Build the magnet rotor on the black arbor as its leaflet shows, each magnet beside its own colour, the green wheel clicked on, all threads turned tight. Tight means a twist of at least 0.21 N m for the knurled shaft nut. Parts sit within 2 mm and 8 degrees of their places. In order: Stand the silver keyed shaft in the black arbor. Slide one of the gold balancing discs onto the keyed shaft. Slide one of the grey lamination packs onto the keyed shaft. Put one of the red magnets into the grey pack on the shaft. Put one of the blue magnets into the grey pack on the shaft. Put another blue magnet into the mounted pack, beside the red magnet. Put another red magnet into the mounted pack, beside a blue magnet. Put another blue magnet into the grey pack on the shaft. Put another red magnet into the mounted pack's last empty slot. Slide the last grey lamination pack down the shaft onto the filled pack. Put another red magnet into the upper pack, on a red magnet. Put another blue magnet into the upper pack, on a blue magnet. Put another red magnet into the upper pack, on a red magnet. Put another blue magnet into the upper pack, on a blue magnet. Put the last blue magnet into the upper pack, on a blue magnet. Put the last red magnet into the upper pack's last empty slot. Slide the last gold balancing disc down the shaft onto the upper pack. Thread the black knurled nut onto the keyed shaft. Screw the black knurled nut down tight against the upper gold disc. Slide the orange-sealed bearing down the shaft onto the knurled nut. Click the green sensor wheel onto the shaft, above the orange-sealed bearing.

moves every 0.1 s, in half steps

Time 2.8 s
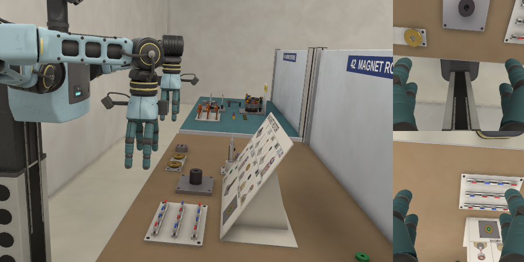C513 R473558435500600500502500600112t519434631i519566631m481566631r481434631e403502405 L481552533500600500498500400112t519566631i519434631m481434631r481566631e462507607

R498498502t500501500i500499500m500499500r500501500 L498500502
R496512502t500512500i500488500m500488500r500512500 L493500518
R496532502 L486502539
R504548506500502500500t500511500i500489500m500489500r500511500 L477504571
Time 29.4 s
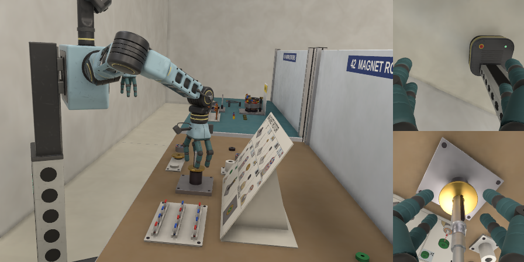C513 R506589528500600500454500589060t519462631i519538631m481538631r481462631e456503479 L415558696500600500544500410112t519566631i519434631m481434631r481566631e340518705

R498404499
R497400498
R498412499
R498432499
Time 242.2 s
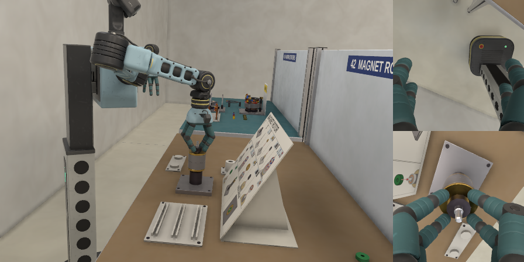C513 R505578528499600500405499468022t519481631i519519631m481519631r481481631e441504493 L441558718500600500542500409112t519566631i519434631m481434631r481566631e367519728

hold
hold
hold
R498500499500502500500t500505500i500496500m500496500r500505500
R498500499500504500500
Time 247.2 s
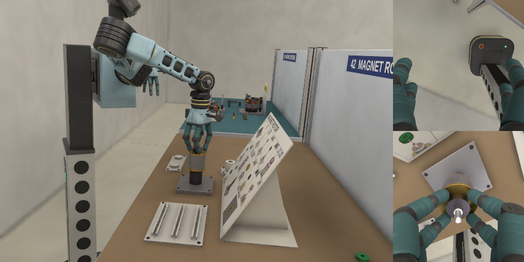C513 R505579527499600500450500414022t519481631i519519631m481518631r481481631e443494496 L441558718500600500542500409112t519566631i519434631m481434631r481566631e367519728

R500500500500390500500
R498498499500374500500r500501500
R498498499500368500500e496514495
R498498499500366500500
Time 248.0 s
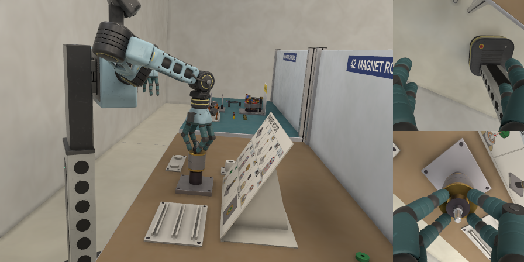C513 R505579527500600499583499445022t519481631i519519631m481519631r481482631e442497495 L441558718500600500542500409112t519566631i519434631m481434631r481566631e367519728

R498500499500364500500
R498500499500364500500
R500500500502366501500
R500500500500366500500e497510496
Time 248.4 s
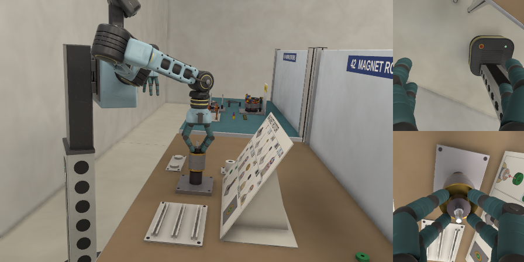C513 R505579527500600500598500520022t519481631i519519631m481519631r481482631e441499494 L441558718500600500542500409112t519566631i519434631m481434631r481566631e367519728

R500500500500364500500
R498498499500364500500
R498498499500364500500
R498500499500364500500e496508498
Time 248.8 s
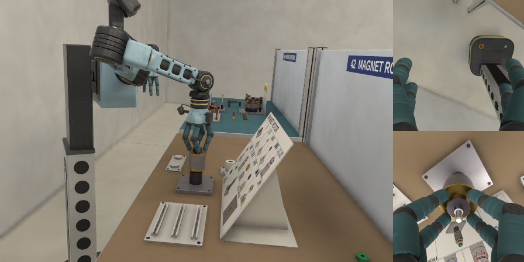C513 R505579527501600500555499584022t519481631i519519631m481519631r481482631e440500494 L441558718500600500542500409112t519566631i519434631m481434631r481566631e367519728

R498500499500364500500
R500500500500364500500
R500498500500366500500e497510496
R500500500500366500500
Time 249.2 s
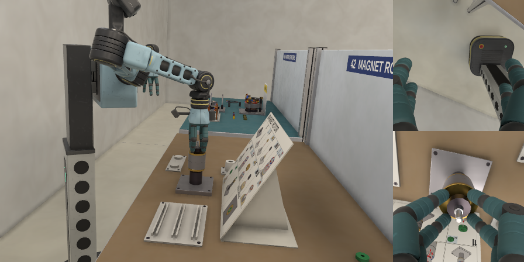C513 R505579527500600501479499598022t519481631i519519631m481519631r481482631e440501494 L441558718500600500542500409112t519566631i519434631m481434631r481566631e367519728

R498500499500364500500
R498500499500364500500
R498500499500364500500e497508496
R500498500498364499500
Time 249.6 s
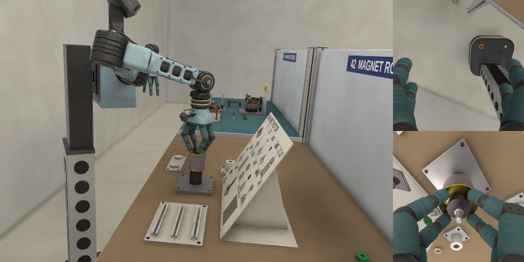C513 R505579527500600501416499554022t519481631i519519631m481519631r481482631e440502493 L441558718500600500542500409112t519566631i519434631m481434631r481566631e367519728

R500500500498364499500
R497500501500364500500
R497500501500372500500e501510498
R498498499500410500500
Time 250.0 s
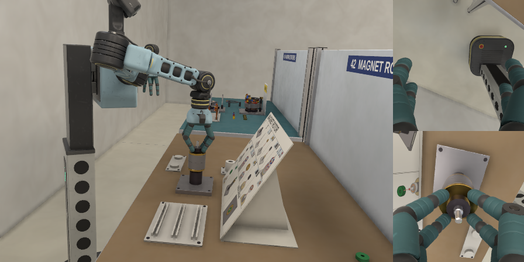C513 R505579527499600500402499480022t519481631i519519631m481519631r481482631e441503493 L441558718500600500542500409112t519566631i519434631m481434631r481566631e367519728

R498498499501452498500
R498500499500482500500
hold
hold
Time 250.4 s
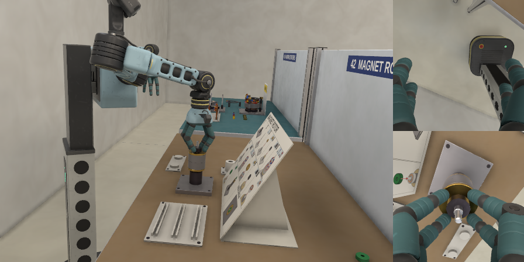C513 R505579527499600500406499467022t519481631i519519631m481519631r481482631e440504493 L441558718500600500542500409112t519566631i519434631m481434631r481566631e367519728

hold
R498498499500504500500t500505500i500496500m500495500r500505500
R498498499500506500500
R498498499500510500500t500505500i500496500m500495500r500505500
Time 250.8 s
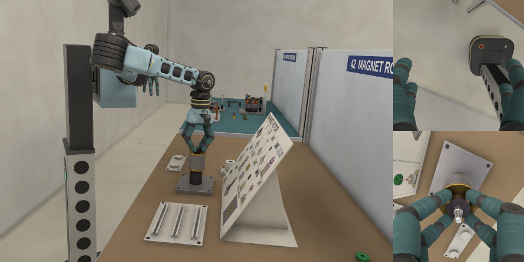C513 R505579527499600500405499469015t519485631i519516631m481515631r481485631e440504493 L441558718500600500542500409112t519566631i519434631m481434631r481566631e367519728

R500500500500516500500t500505500i500496500m500495500r500506500
R500500500500534500500t500505500i500496500m500495500r500501500
R498500499500554500500t500501500i500496501m500499500
R498500499500586500500t500502499i500498499m500496498r500504498
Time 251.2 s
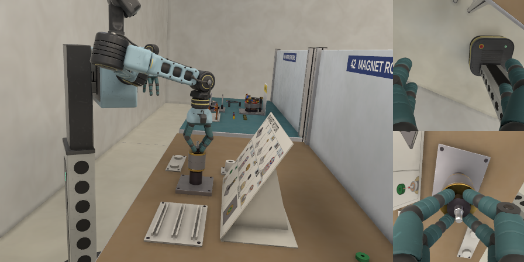C513 R505579527499600500400499490009t519487632i519513632m481514632r481487632e441504493 L441558718500600500542500409112t519566631i519434631m481434631r481566631e367519728

R498500499500610500500t500505497i500494497m500492496r500509496
R500500500500626500500t500509496i500490495m500487494r500514494e500498500
R498500499500632500500t500509496i500489495m500486494r500514494
R498498499500636500500m500487495r500513495
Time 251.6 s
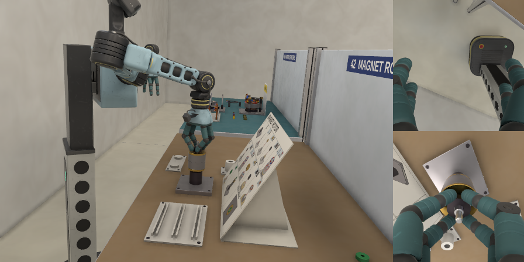C513 R506579527500600501419499558005t519490630i519511630m481511630r481490630e440503493 L441558718500600500542500409112t519566631i519434631m481434631r481566631e367519728

R498498499500636500500i500489495
R498498499500636500500t499506498e499496502
R498498499500636500500
R498498499500636500500
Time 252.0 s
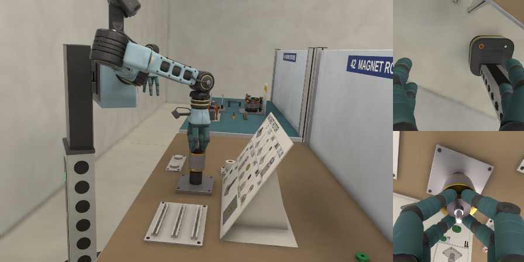C513 R505579527500600501485499599004t519491630i519511630m481511631r481490631e440502494 L441558718500600500542500409112t519566631i519434631m481434631r481566631e367519728

R498498499500636500500
R500498500500636500500e504498502
R500498500500636500500
R500498500500636500500
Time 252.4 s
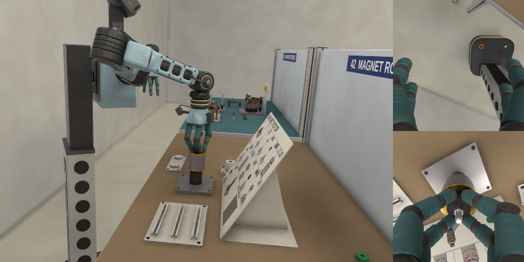C513 R505579527501600500560500580004t519490630i519511630m481511631r481490631e440501494 L441558718500600500542500409112t519566631i519434631m481434631r481566631e367519728

R498500499500636500500
R498500499500636500500e504496502
R498498499500636500500
R500498500500636500500
